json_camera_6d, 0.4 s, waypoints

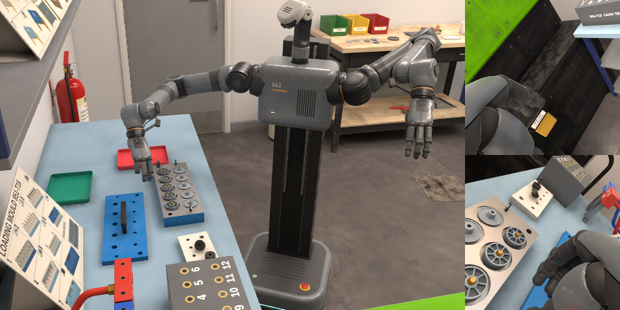R -307 71 1631, -1 90 43, 33 41 -85, 25, tips 17 26 124, 25 68 125, 6 68 124, -13 40 67. L 530 -32 1368, -1 89 47, 22 -45 86, 96, tips 17 13 122, 29 -106 123, 6 -107 125, -18 -107 121. Base. Camera 928, 1 -89 -46
{"right": {"position": [-0.307, 0.071, 1.631], "rotation": [0.944, -0.133, 0.302, 0.330, 0.406, -0.852], "gripper": 0.025, "thumb": [0.017, 0.026, 0.124], "index": [0.025, 0.068, 0.125], "middle": [0.006, 0.068, 0.124], "ring": [-0.013, 0.040, 0.067]}, "left": {"position": [0.530, -0.032, 1.368], "rotation": [-0.975, -0.111, 0.195, 0.224, -0.452, 0.863], "gripper": 0.096, "thumb": [0.017, 0.013, 0.122], "index": [0.029, -0.106, 0.123], "middle": [0.006, -0.107, 0.125], "ring": [-0.018, -0.107, 0.121]}, "base": [0.000, 0.000, 0.000]}

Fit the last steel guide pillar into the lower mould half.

{"right": {"position": [-0.266, 0.136, 1.506], "rotation": [0.964, -0.105, 0.246, 0.267, 0.419, -0.868], "gripper": 0.026, "thumb": [0.017, 0.026, 0.124], "index": [0.025, 0.068, 0.125], "middle": [0.006, 0.068, 0.124], "ring": [-0.013, 0.040, 0.066]}, "left": {"position": [0.530, -0.032, 1.368], "rotation": [-0.975, -0.111, 0.194, 0.224, -0.453, 0.863], "gripper": 0.096, "thumb": [0.017, 0.013, 0.122], "index": [0.029, -0.106, 0.123], "middle": [0.006, -0.107, 0.125], "ring": [-0.018, -0.107, 0.121]}, "base": [0.000, 0.000, 0.000]}
